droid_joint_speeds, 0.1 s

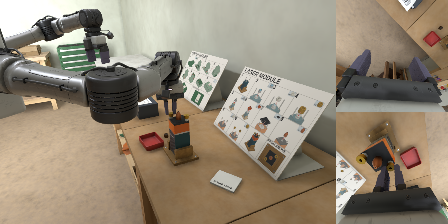R joints 64 80 -65 106 86 -91 -19, 435 -492 178, 0 -1 -100, -70 72 0, 16. L joints 103 6 -85 94 103 -95 89, 441 -80 330, 0 0 -100, 0 -100 0, 94. Torso joints 362. Base. Camera -128 -963 495, 69 60 -40, 63 -77 -6

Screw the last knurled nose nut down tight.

[-0.01, 0.02, 0.00, 0.02, 0.02, 0.05, 0.00, 0.72, 0.00, 0.00, 0.00, 0.00, 0.00, 0.00, 0.00, 0.00, 0.000, 0.000, 0.000, 0.00]
